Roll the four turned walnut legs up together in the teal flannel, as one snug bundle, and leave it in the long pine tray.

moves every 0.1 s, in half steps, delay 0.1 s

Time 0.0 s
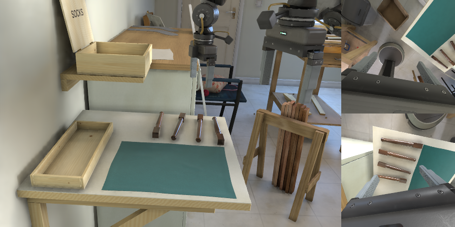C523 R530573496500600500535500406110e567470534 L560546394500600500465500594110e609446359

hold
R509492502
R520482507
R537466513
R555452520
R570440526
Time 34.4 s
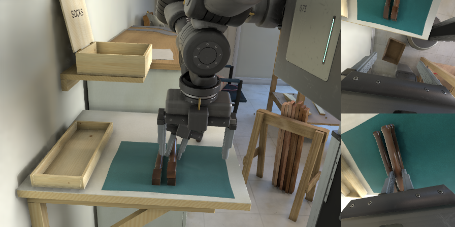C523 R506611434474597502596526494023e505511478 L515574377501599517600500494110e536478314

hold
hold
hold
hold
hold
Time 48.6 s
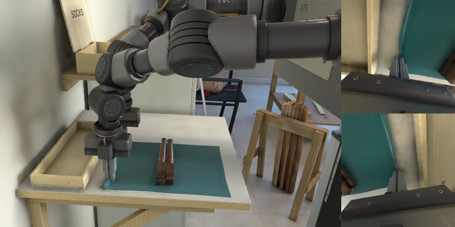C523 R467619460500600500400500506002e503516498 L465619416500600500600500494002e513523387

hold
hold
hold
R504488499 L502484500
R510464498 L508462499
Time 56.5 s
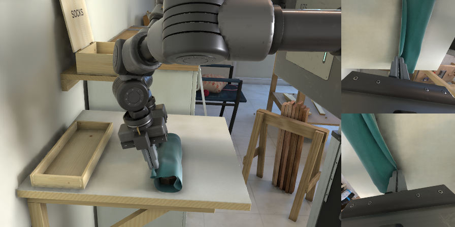C523 R494616458526597498404526506002e503512502 L495607415526596509596474494002e511513365

hold
hold
L500500500
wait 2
R500500500500500500515 L500500500500500500515
hold
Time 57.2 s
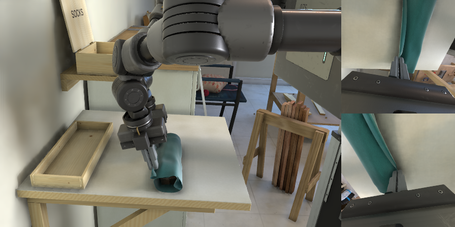C523 R494616458526597498404526506002e503512502 L494607415526596509596474495008e511513365

hold
hold
R498496500500500500504 L498498498
R491482498498500502500 L488486492500500502500
R485462495497500507511 L481472483501500508503
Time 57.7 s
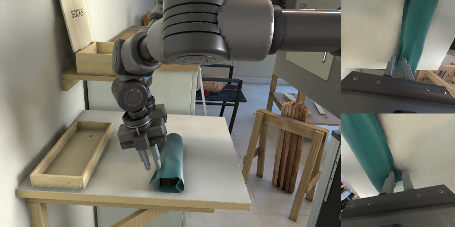C523 R493615458525597498403525505021e503511502 L493607415526596509597475495017e511512365

R495442483495502515500 L490458455505500515500
R512432467492502522516 L507448428508500523507
R530446444486502523500 L526440412508500521500e529450362
R539468424484502521519 L542436411507500515503e539446373
R543488415483502517500 L551436413504500511500
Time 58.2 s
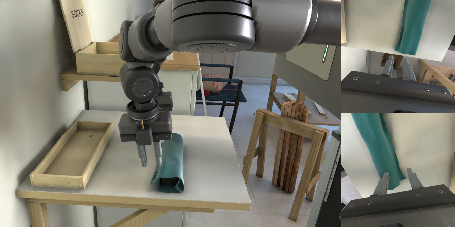C523 R497602447509599489401509505062e504503507 L496594398511598514599490494027e516501339

R540496417483502515512 L552436417504500509504
R535500426484500513500 L552438417502500510500
R528500442487500508500 L548442420503500507500
R517500468493500505500 L539454436503500506500
R506498489 L526468456501500504500
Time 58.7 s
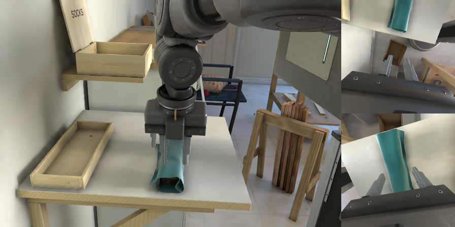C523 R505602431499598478400500506074e503506501 L508579378502598517600499494031e531492313

L512482479
hold
hold
hold
hold
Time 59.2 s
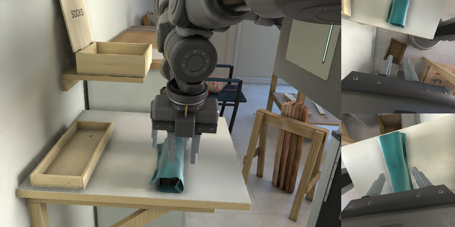C523 R504602431499597478400500506074e503505501 L510577375501599517600500494031e533491310

L502500500
hold
L502500502
hold
hold
hold
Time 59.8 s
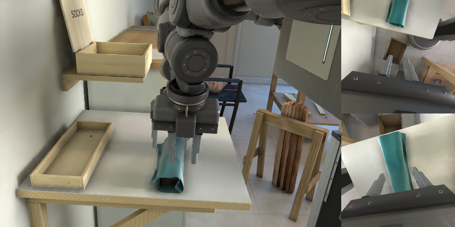C523 R504602431499597478400500506074e503505501 L510577375501599517600500494031e533491310

R500520500
R500542500500500500503e498524490
R502562500
R500568500
R500558500
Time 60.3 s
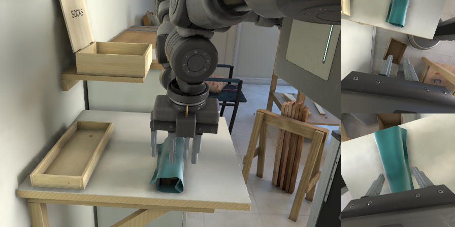C523 R504612431499598478400500506077e503513499 L510577375501599517600500494031e533491310

R500540500
R502520502
R502508502
hold
R498500500500500500497
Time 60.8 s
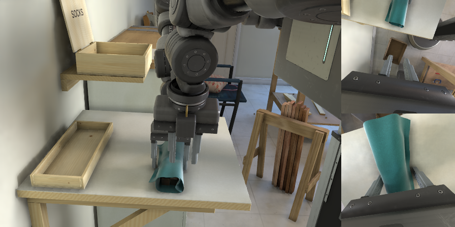C523 R505618431499597478400500506077e503517499 L510577375501599517600500494031e533491310

R498500500500500500496
hold
hold
hold
hold
hold
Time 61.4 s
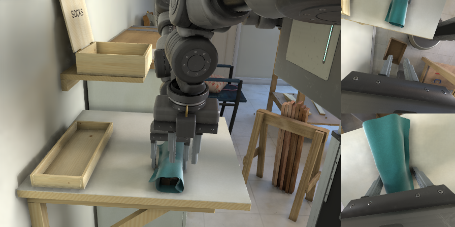C523 R504618431499597478400500506073e503517499 L510577375501599517600500494031e533491310

R500500500500500500497
hold
R500500500500500500497
hold
R502498500500500500497
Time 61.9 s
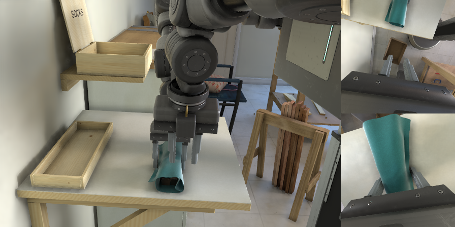C523 R504618431499597478400500506067e503517499 L510577375501599517600500494031e533491310

hold
R500500500500500500497
hold
R500500500500500500497
hold
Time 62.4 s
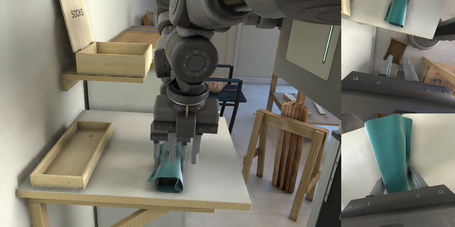C523 R505618431499597478400500506058e503517499 L510577375501599517600500494031e533491310

R500500500500500500497
hold
R500500500500500500497
hold
R500500500500500500497
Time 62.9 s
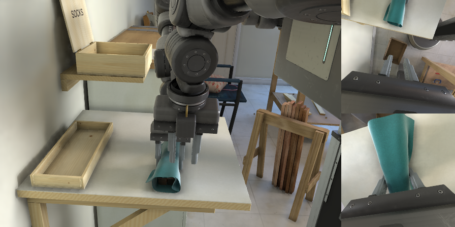C523 R505618431499597478400500506053e503517498 L510577375501599517600500494031e533491310

hold
R500500500500500500497
hold
R500500500500500500497
hold
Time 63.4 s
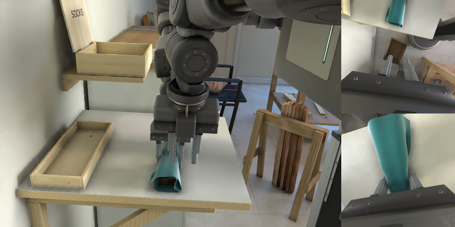C523 R504618431499597478400500506047e503517498 L510577375501599517600500494031e533491310

hold
hold
R500500502
hold
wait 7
R496488499
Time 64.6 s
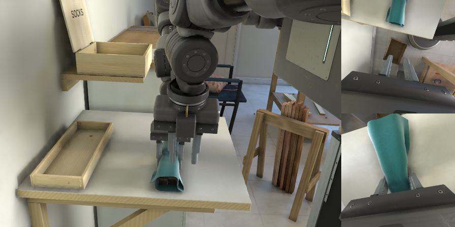C523 R505618431499597478400500506047e503517499 L510577375501599517600500494031e533491310

R490474500
R484452501
R476434502
R456418504500500502500
R436418508
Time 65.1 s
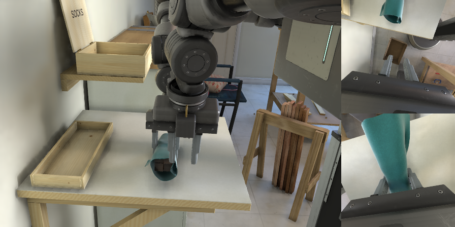C523 R499606431499597478400500506047e503508501 L510577375501599517600500494031e533491310

R411432514499500504500
R396456519499500506500
R384478524502500510500
R380490524502498510500
R380496524500498510500
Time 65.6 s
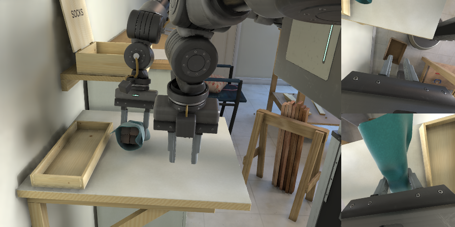C523 R473595436493597478400494505047e503501502 L510577376501599517600500494031e533491310

R382498524500498510500
R391498524502500510500
R400498521501500508500
R423496514499500508500
R445498510
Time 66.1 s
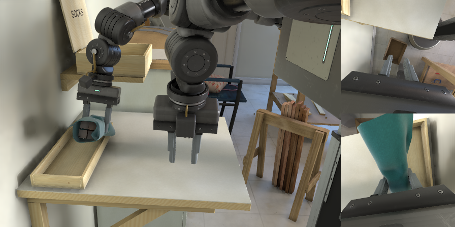C523 R447595442487597478401488504047e503505493 L510577375501599517600500494031e533491310

R472498505
R491498504
hold
hold
hold
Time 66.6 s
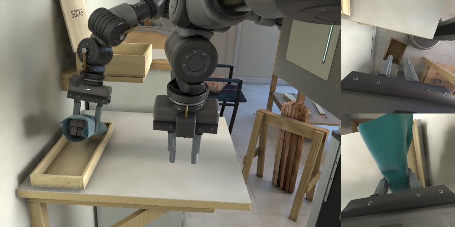C523 R444595442486596478401486504047e503506491 L510577375501599517600500494031e533491310

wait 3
R498516500
R494536501
R492554499
R486560501
R480560502
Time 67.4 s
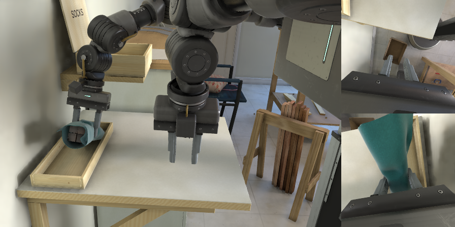C523 R442602442486597478401487504047e503514487 L510577375501599517600500494031e533491310

R474558501
R474544501
R478532502
R482520501
R486516501500500502517
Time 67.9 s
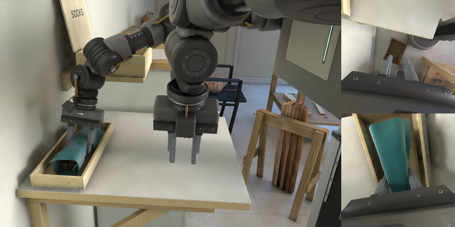C523 R436614443486597478401487504046e506528476 L510577375501599517600500494031e533491310

R492512499
hold
R496504501 L498500500
hold
hold
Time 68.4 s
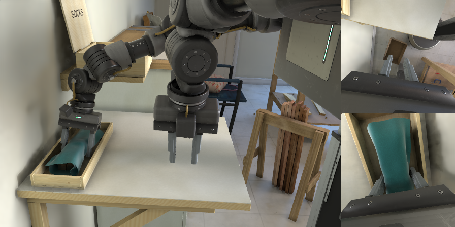C523 R435616443486596478401486504063e508531473 L510577375501599517600500494031e533491310

hold
hold
hold
R503488504
R503472507
R506446513
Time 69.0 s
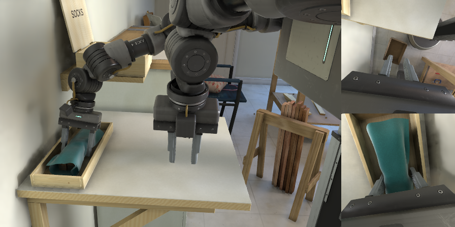C523 R435613443485596478401486504063e506527476 L510577375501599517600500494031e533491310

R518426519
R544410526502502498500e479410604
R575408531506502497500
R604424534507500497500
R624444534509500494500
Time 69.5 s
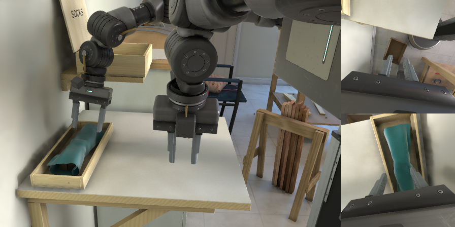C523 R448594450485597481401486505063e503506501 L510577376501599517600500494031e533491310

R634458532509502492500e514444585
R634462530511502492500e516448566
R630466531511502494500e516458552
R621470528509502494500e515462538
R598476524507502495500e512472530
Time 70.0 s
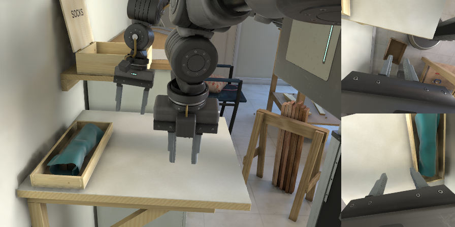C523 R480584457488599489401489505063e507494518 L510577375501599517600500494031e534491310

R568484518505502495500e509478515
R536492510503502495500e503492507
Re500500502
hold
hold
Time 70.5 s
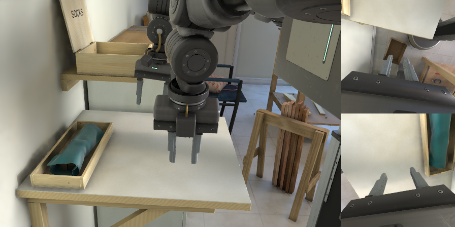C523 R489582459490599491401491506063e508492521 L510577375501599517600500494031e533491310

hold
R502500502
hold
hold
hold
hold
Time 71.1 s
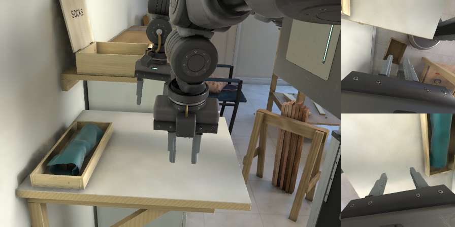C523 R489582459491599492401491506063e508492521 L510577375501599517600500494031e533491310

hold
hold
hold
hold
hold
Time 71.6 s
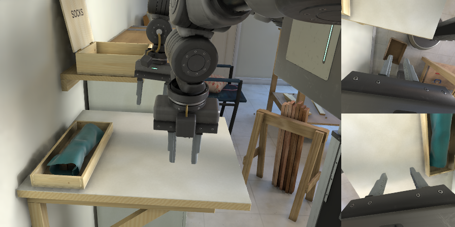C523 R489582459491599492401491506063e508492521 L510577375501599517600500494031e533491310

done
